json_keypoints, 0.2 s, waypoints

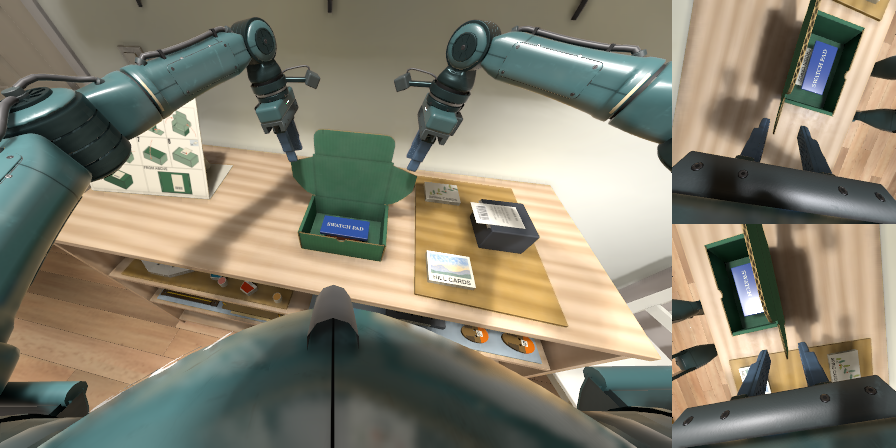R 546 -180 222, 2 19 -98, 98 -20 -2, 40. L 592 94 218, -4 -21 -98, -99 14 1, 40. Base. Head -1 49. Camera 107 -1 513, 65 -1 -76, -1 -100 0
{"right": {"points": [544.0, -202.3, 340.0, 517.2, -173.8, 222.7, 575.7, -185.5, 221.7]}, "left": {"points": [596.4, 119.6, 335.3, 562.6, 98.5, 218.2, 621.6, 90.1, 217.9]}, "base": [0.0, 0.0, 0.000], "head": [-0.009, 0.864]}

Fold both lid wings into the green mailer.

{"right": {"points": [543.8, -202.2, 340.0, 517.1, -173.7, 222.6, 575.6, -185.5, 221.7]}, "left": {"points": [610.7, 111.6, 338.7, 574.4, 95.7, 221.6, 632.4, 82.2, 220.6]}}
